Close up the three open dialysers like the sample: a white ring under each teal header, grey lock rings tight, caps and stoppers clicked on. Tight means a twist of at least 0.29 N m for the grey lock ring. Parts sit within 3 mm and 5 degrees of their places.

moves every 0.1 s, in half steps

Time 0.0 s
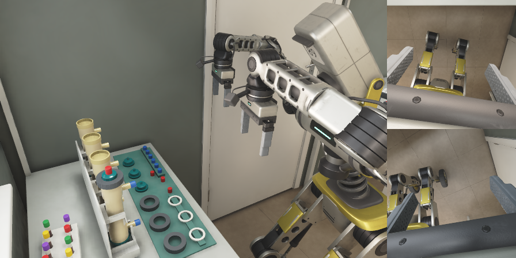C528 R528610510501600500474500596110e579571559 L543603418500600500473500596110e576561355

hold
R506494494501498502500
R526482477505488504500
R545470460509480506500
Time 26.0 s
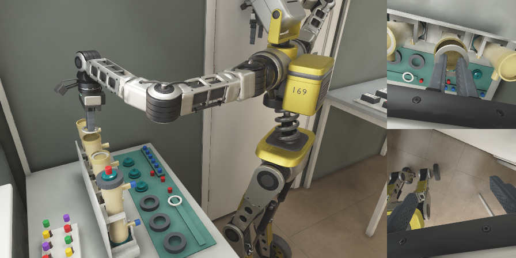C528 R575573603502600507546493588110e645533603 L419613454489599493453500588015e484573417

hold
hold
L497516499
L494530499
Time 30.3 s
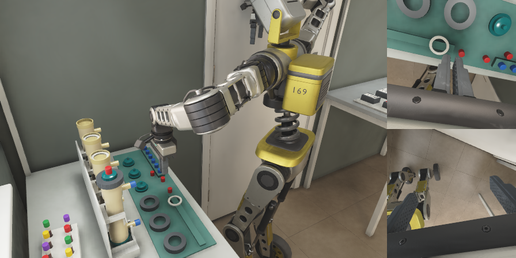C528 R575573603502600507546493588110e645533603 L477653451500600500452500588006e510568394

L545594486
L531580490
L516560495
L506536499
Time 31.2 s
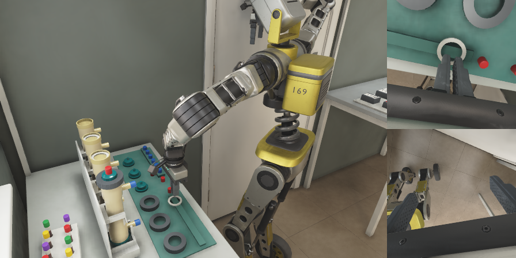C528 R575573603502600507546493588110e645533603 L486674449500600500452500588006e504572397

L500522500
L500532500
L498534501
L500530500
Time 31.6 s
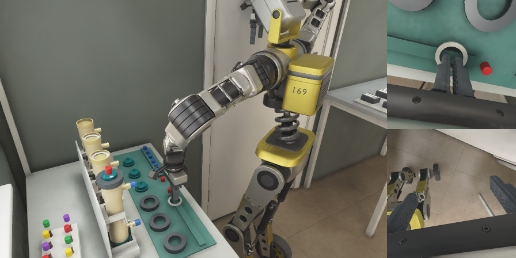C528 R575573603502600507546493588110e645533603 L486680449500600500452500588006e501574399

L500520500
L500510500
L500504500500500500511
hold
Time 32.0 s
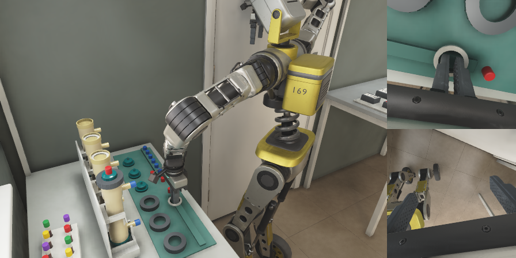C528 R575573603502600507546493588110e645533603 L486683449500600500452500588015e499576401

hold
hold
L500498500
L500484500
L498464501
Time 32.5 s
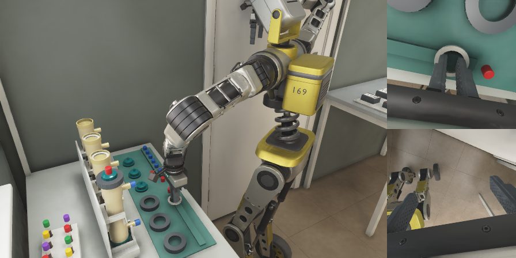C528 R575573603502600507546493588110e645533603 L486682449500600500452500588015e500575400

L492438505
L480420513
L461416524499500503500
L444420535498500504500
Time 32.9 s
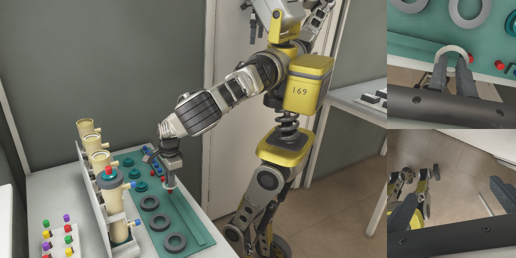C528 R575573603502600507546493588110e645533603 L480664452498600500452500588015e505570397

L435424539498500504500
L431428541
L431428541498500504500
L431428541
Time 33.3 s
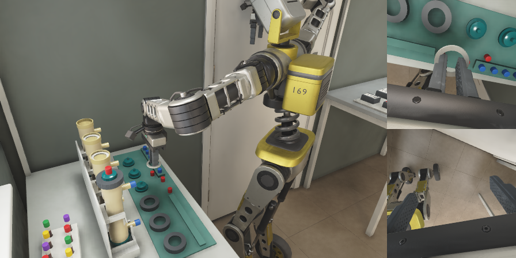C528 R575573603502600507546493588110e645533603 L466649461496600498452500588015e500572400

L432428543498500504500
L432428543498500504500
L431428541498500504500
L431428541498500504500e453498546
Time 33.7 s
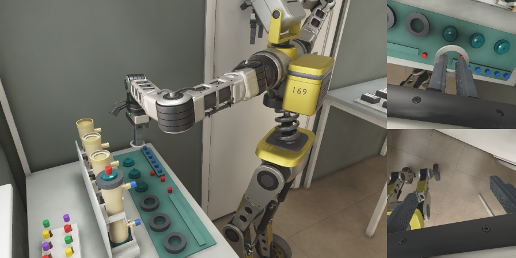C528 R575573603502600507546493588110e645533603 L451633470494600497452500588015e491575408

L430430539498500504500e454490550
L427432539499500506500
L421440536
L413446531498500504500
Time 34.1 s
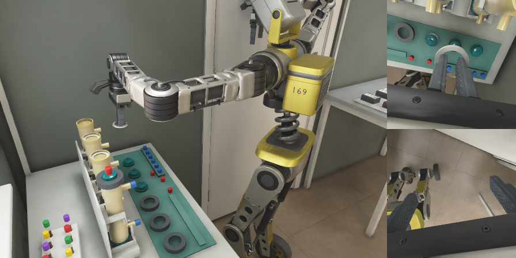C528 R575573603502600507546493588110e645533603 L435619477492600496452500588015e482573419

L406458524498500504500
L402468517497500507500
L402482510
L408494504498500504500
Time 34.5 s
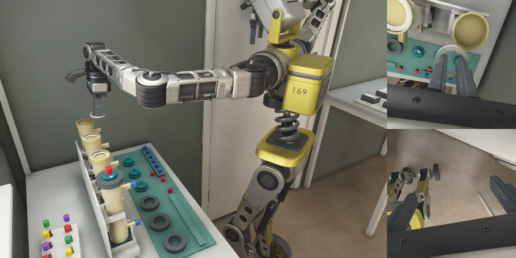C528 R575573603502600507546493588110e645533603 L415613481489599494452500588015e474571435

L428502498498500504500
L451504498
L475504497
hold
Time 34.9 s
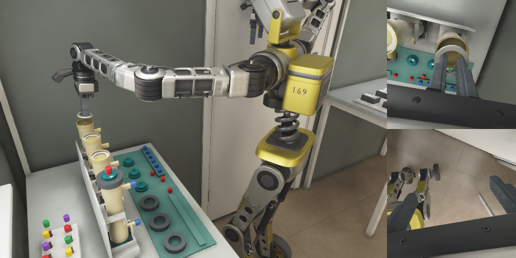C528 R575573603502600507546493588110e645533603 L406613480489599493452500588015e472570444

hold
hold
L494516499
L491530496501500502500
L493530497
